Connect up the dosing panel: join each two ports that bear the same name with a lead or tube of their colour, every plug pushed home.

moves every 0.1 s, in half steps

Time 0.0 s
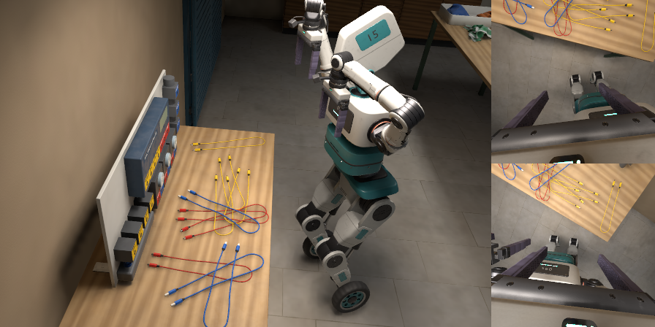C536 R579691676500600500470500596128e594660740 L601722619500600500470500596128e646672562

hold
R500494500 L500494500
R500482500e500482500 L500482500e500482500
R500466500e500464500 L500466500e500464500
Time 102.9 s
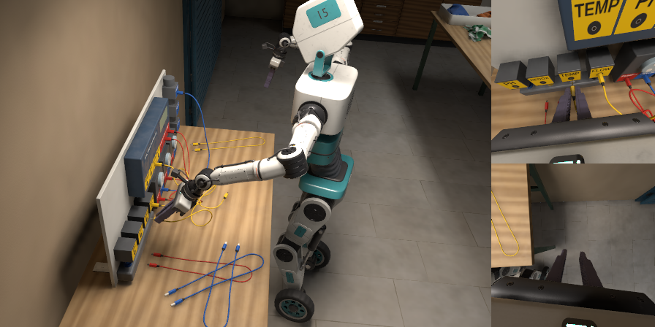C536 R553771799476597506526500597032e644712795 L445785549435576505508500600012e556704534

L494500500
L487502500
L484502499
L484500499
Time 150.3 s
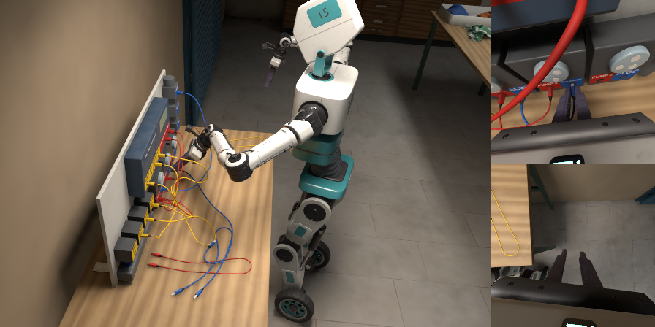C536 R553771799476597506526500597032e644712795 L447800642436577505508500600012e515737569

L461490497501498511500
L454488497502500513500
L449486496501498515500
L451486496501498517500
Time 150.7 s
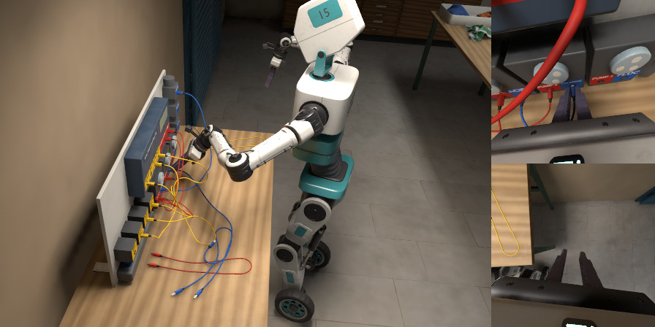C536 R553771799476597506526500597032e644712795 L446800642435576505508500600012e515738570

L453486495503498518500
L463488496503498511500
L475492498501498503500
L487496500500498500500
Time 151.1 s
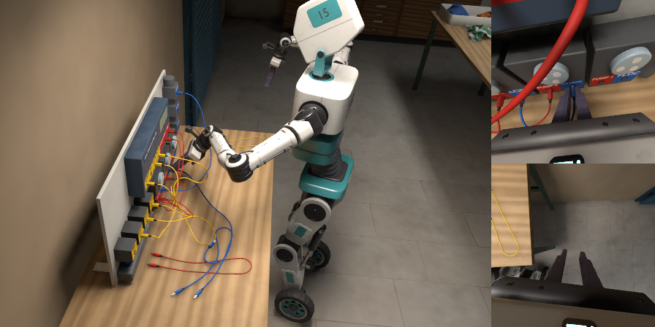C536 R553771799476597506526500597032e644712795 L445800642435576505508500600012e515738569

L496498501500498500500
L497498501500500500500
hold
hold
L494496500
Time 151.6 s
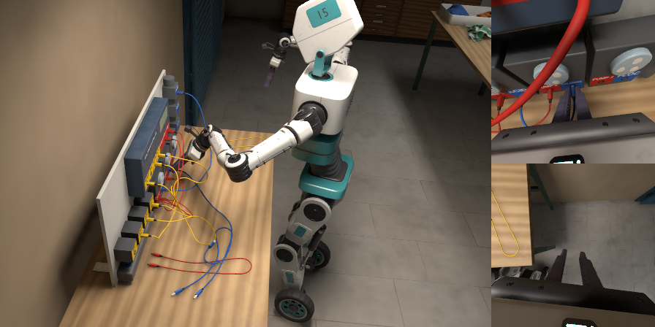C536 R553771799476597506526500597032e643712795 L445800642435576505508500600012e515738569

L487494500501498504500
L475490498500498506500
L465488497501498511500
L455486496500498513500
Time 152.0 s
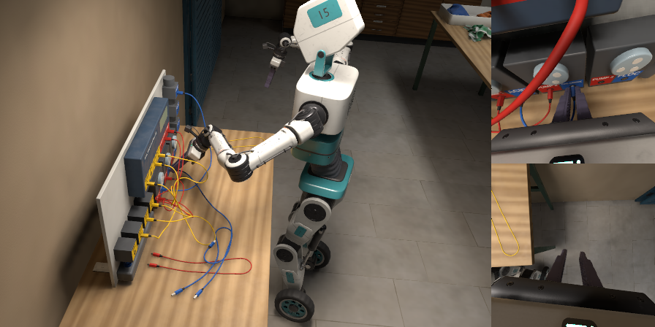C536 R553771799476597506526500597032e644712795 L445800642435576505508500600012e515738570

L449484494501498515500
L449484494503498518500e498496499
L454484493
L466486495501498511500
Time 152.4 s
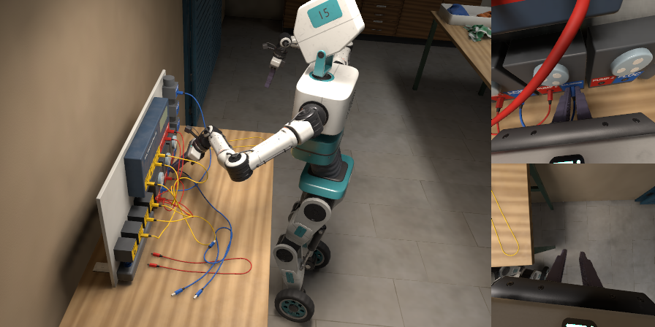C536 R553771799476597506526500597032e644712795 L445800642434575506508500600012e515738570

L480490497501498504500
L492494499500498500500
L502496501499500497500
L504498501
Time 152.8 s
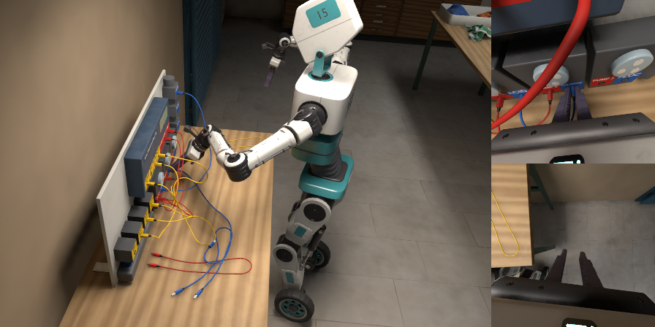C536 R552771799476597506526500597032e643712795 L445800643435576505508500600012e515738570

hold
hold
L496498501
L489498501
L487498502
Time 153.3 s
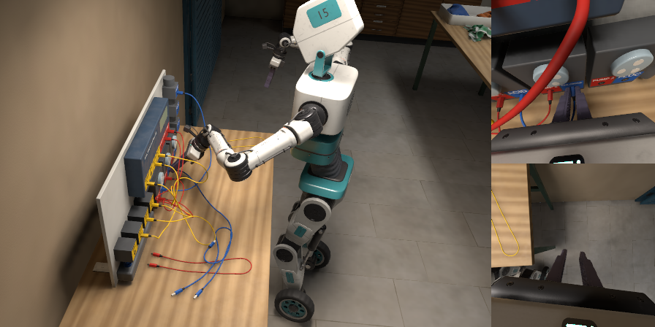C536 R553771799476597506526500597032e643712795 L445800643436576505508500600012e515738570

hold
L494498500
L497498501
hold
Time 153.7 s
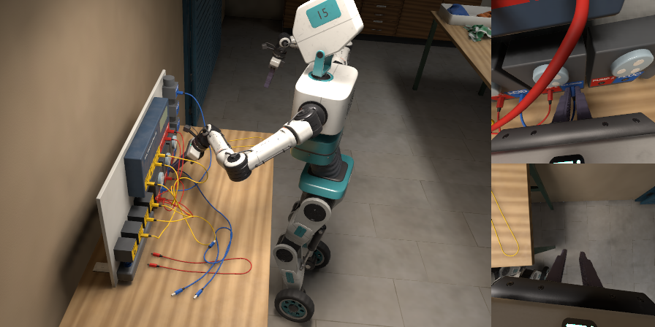C536 R553771799476597506526500597032e643712795 L445800643436577505508500600012e515738570

L497498501
L497498501502500501500
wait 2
L499498502500500500520
L501496503
hold
L506494502
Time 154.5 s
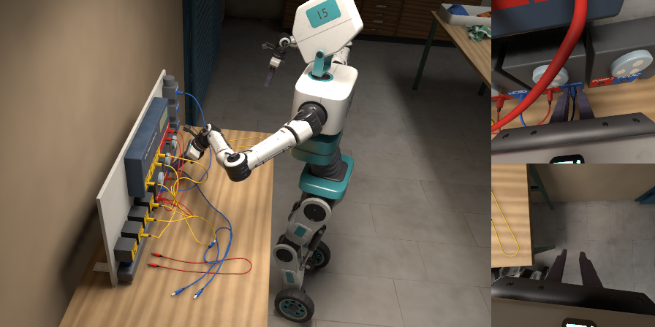C536 R552771799476597506526500597032e643712795 L444799643436576505508500600029e515738570

L520492498
L534486494
L553476492500502500500
L569466489501506498500e516478465
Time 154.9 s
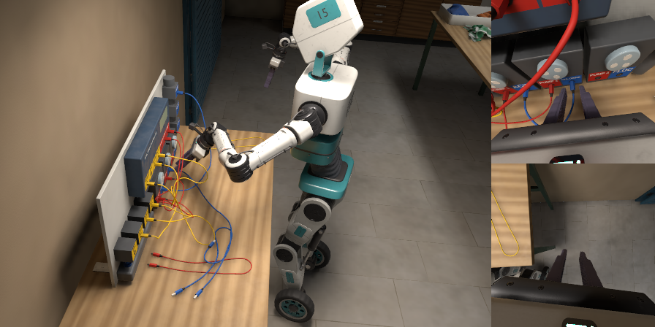C536 R552771799476597506526500597032e644712795 L452796642436576505509500600032e516737567

L579456478498514493500e524462447
L583450465496526488500
L587446453496538482500
L591442442492546479500
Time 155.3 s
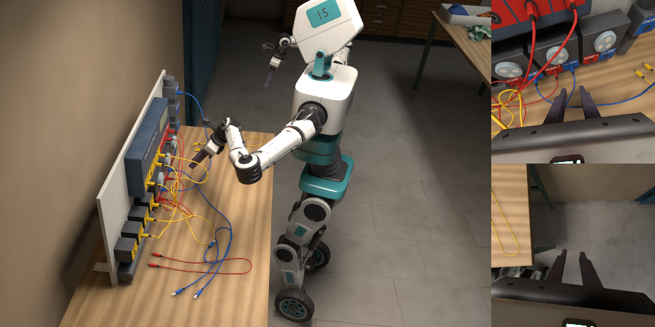C536 R553771799476597506526500597032e643712795 L468787637442580513523501597032e526726552

L593438436490552478500
L589438435489554477500
L580446430488552479500
L568458423487552483500
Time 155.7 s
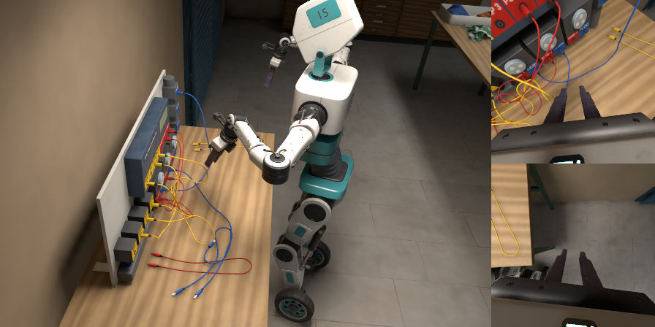C536 R553771799476597506526500597032e644712795 L490772620466590526562501579032e547712536

L540482412489554488500
L512506401492554491500
L490524391494554494500e547488490
L477534385495554496500e525496496
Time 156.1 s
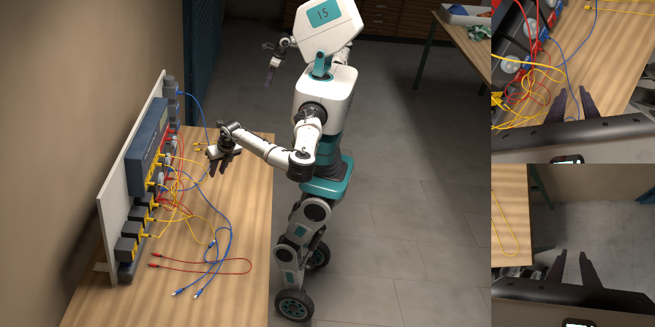C536 R553771799476597506526500597032e644712795 L494772599484594530588500547032e564706532

L473540384494554498500e507500498
L473542384494554500500e487506502
L473542384494554500500e478512503
L473542384496552501500
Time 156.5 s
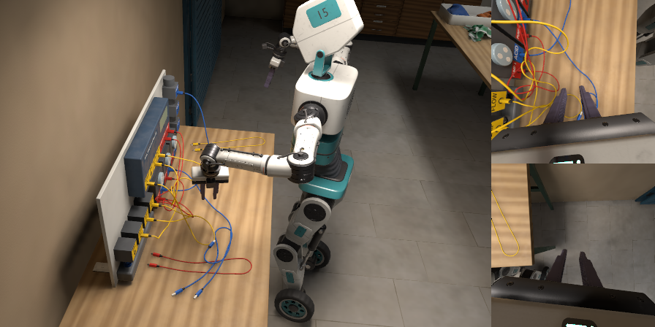C536 R553771799476597506526500597032e644712795 L488781573497595531600500508032e562707532

L481544386500548500500
L492548392508540501500
L506552405517528499500
L518554420525516496500
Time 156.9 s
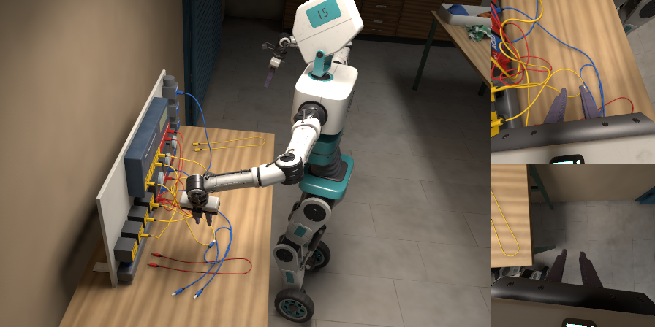C536 R553771799476597506526500597032e644712795 L487791550508592538598500479032e554711534

L523552444525508496500
L521548469518504496500
L515538494509502497500
L509530511
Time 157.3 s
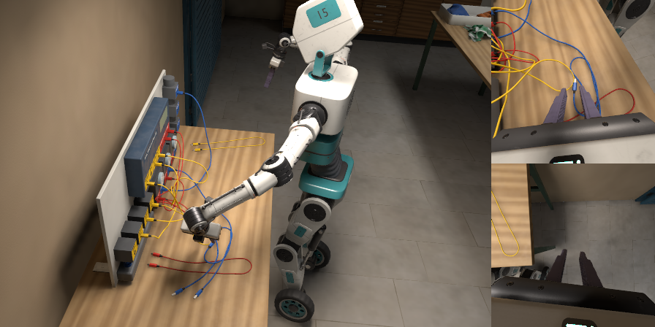C536 R553771799476597506526500597032e644712795 L491802542513585551597500475032e545716537

L506522515
L503514509
L500506506
hold
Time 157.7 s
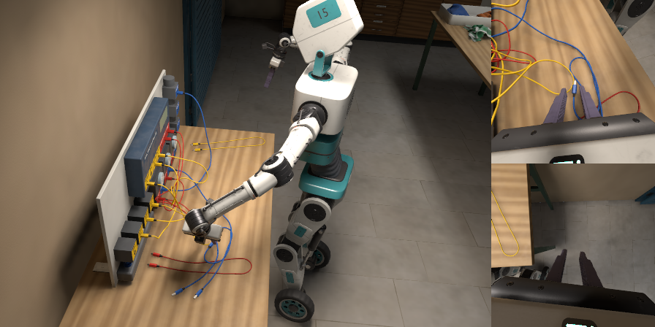C536 R553771799476597506526500597032e644712795 L492805545513585551597500475032e546716537

hold
hold
L496500494502512501495
L492502487500526500489
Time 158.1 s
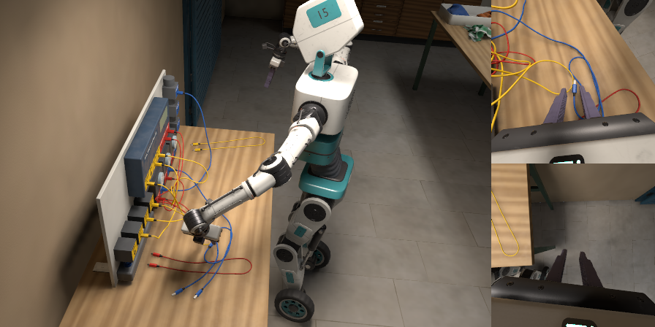C536 R553771799476597506526500597032e643712795 L492805544516585551595501469032e544717538

L491514484500532500500
L492524487500532500500
L497534495500520500500
L504540506
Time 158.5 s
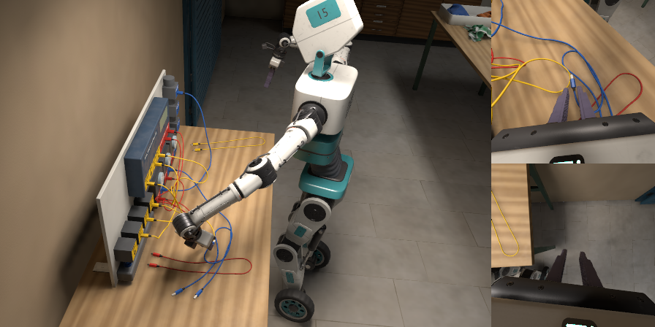C536 R552771799476597506526500597032e644712795 L491811542525585547588501452021e534724545

L511528516
L513512525
L511502523
L509500518
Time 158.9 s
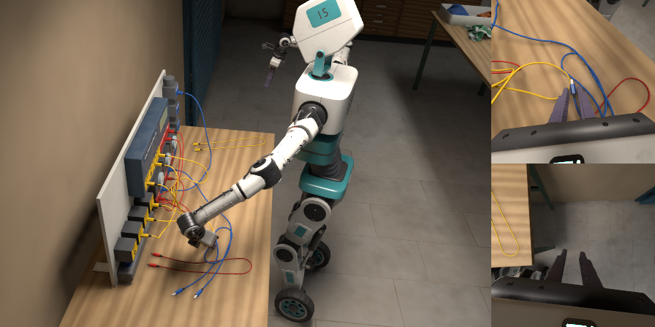C536 R553771799476597506526500597032e644712795 L493814547525585547588501452021e537723542

L506500508
hold
hold
L500500500500500500479
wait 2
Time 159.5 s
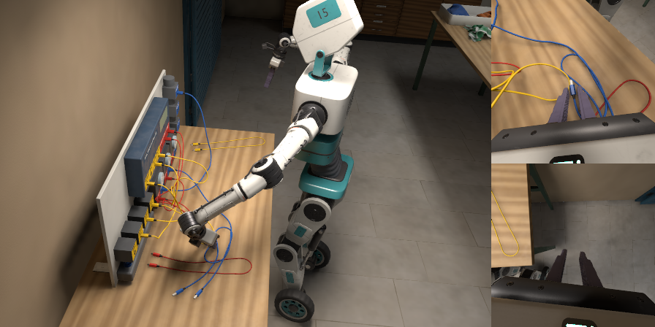C536 R553771799476597506526500597032e644712795 L494814548525585547588501452021e539722541

hold
hold
hold
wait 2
L496498494
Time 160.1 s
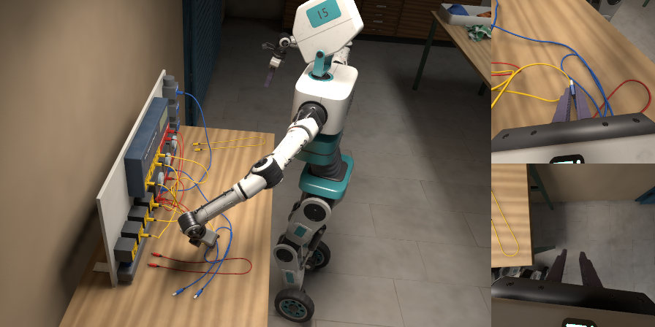C536 R553771799476597506526500597032e644712795 L494814548525585547588501452012e539722541

L489498488
L484498478
L481496468
L484492467
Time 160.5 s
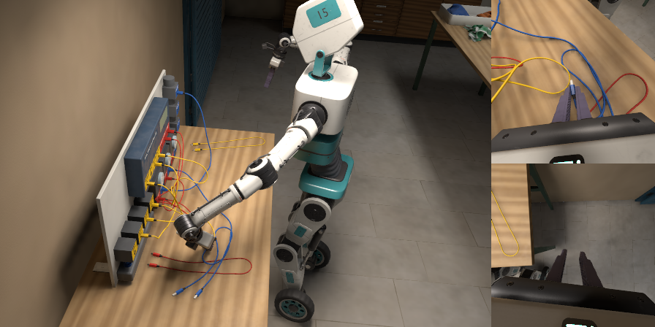C536 R553771799476597506526500597032e644712795 L490813543525585547588501452012e534726545

L484490472
L485486474
L489472482
L492458487500496500500e499478497
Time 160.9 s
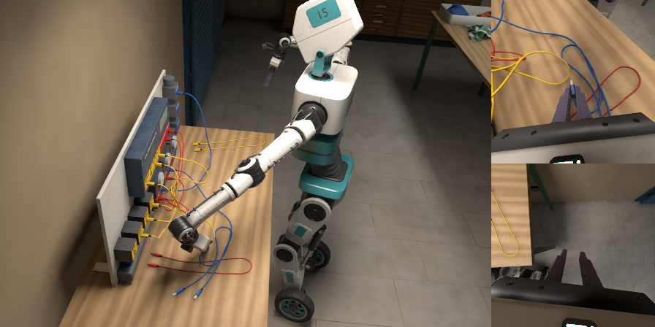C536 R552771799476597506526500597032e644712795 L487809537525585547588501452012e525731554

L501462496500492500500e537454453
L509474509500490500500
L509478518499492502500
L510480520499492502500
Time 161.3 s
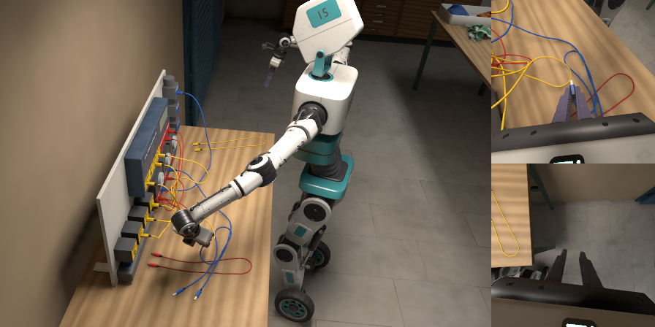C536 R553771799476597506526500597032e643712795 L488803538522585548590501457012e535721544

L510478520500490500500
L513478525500488500500
L522474541500484500500
L532468555500478500500
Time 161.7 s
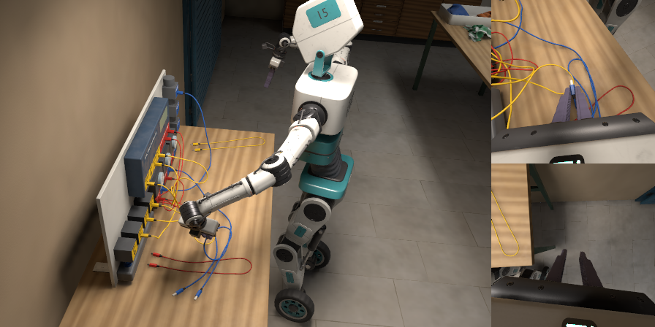C536 R552771799476597506526500597032e643712795 L491798544518586548594501465012e547714536

L539462566499474502500
L545456580500470500500
L550452590500466500500
L551450595498464499500e597464492
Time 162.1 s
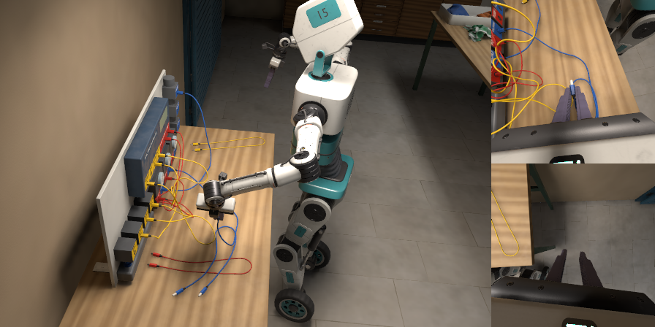C536 R553771799476597506526500597032e643712795 L501788562504587549599501489012e569704531

L546452597501464498500
L526464599501464498500
L504476602501464498500
L479488609501464498500
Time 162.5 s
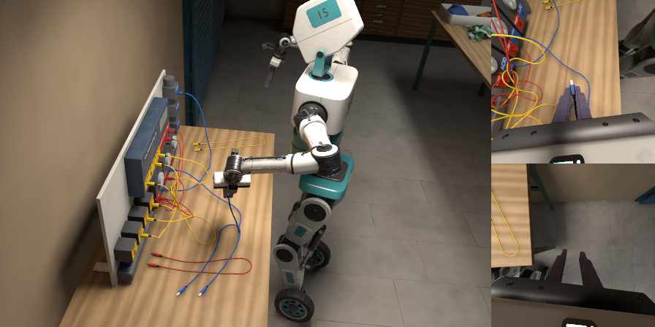C536 R553771799476597506526500597032e643712795 L507780584491588547598501517012e581698532

L461496611501462498500
L455500611502462501500
L453500611502462501500
L450500612502464501500
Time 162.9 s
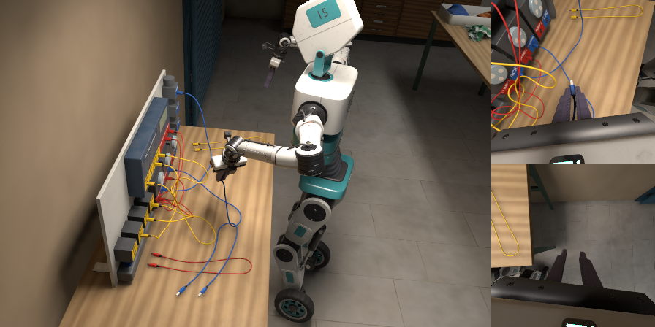C536 R553771799476597506526500597032e643712795 L497779608478588543590501544012e566700532

L450502612500462500500
L451502610500460500500
L449500608502460501500
L449500608502462501500e375582585
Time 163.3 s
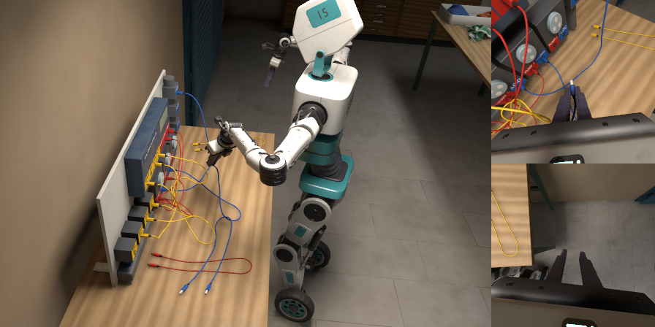C536 R553771799476597507526500597032e643712795 L486780633467588535574501567012e539718541

L451500610502462501500
L453500611500462500500
L457500610500462500500
L465500613501462503500
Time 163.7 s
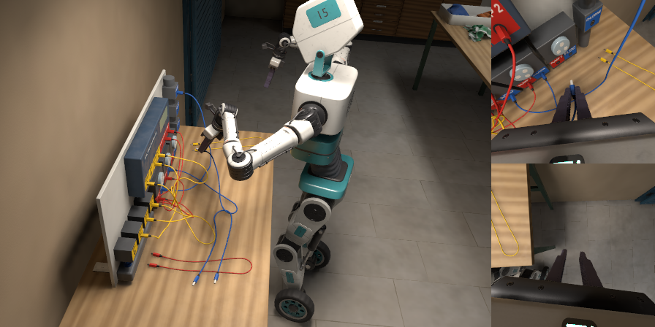C536 R552771799476597507526500597032e643712795 L475780657459588524552501586012e514732567

L472500615503464503500e441518640
L480500616503464505500e455504643
L487500614503464505500e472506647
L487500609503466505500e489504642
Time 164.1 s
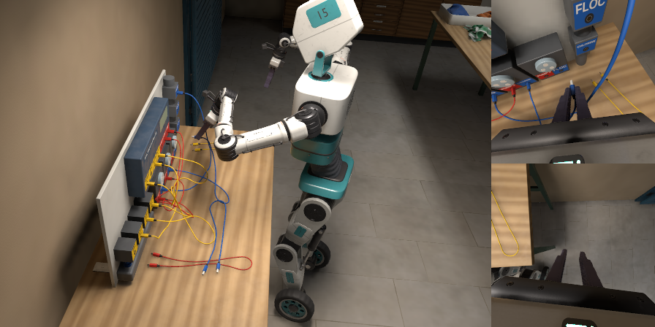C536 R553771799476597507526500597032e643712795 L470780682451586512525501597012e504735600

L480500597503472505500e501498625
L468500571503480505500e506492590
L457500547503488503500
L454502525
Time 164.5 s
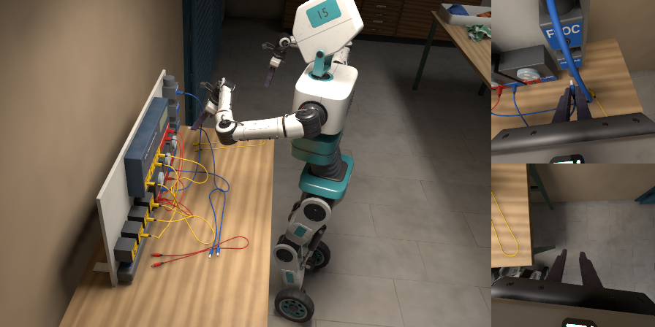C536 R553771799476597507526500597032e643712795 L463780698447585504508501600012e504734622

L459500510502500501500
L473500504
L489500503
hold
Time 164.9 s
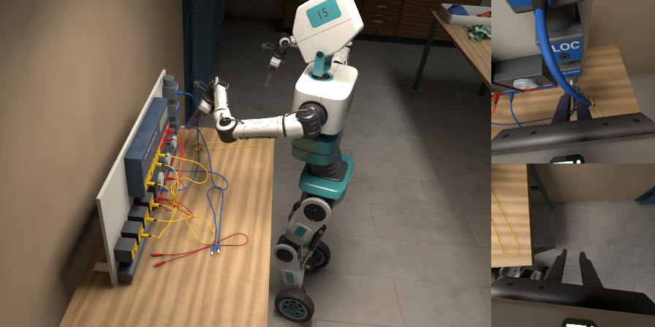C536 R553771799476597506526500597032e644712795 L457780700447585504508500600012e505733623

hold
hold
L498500499
L490502499
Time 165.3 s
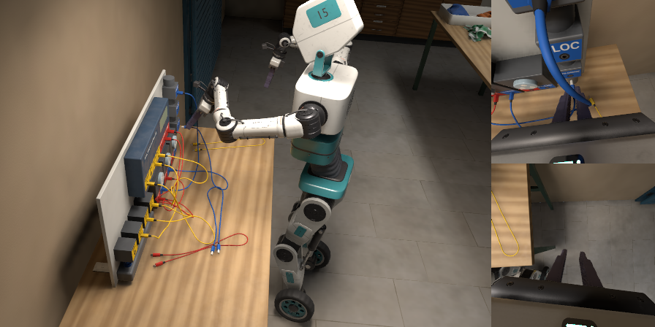C536 R553771799476597506526500597032e644712795 L457780700447585504508500600012e505733623

L482502498
L479502499
L483500501
L485500501
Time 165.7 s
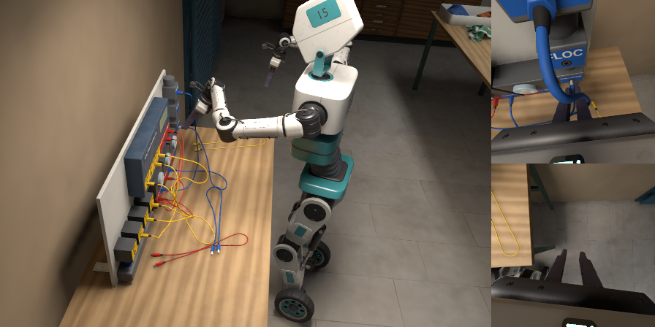C536 R553771799476597506526500597032e644712795 L453780700447585504508500600012e505733624

L483500501
L485500499
hold
hold
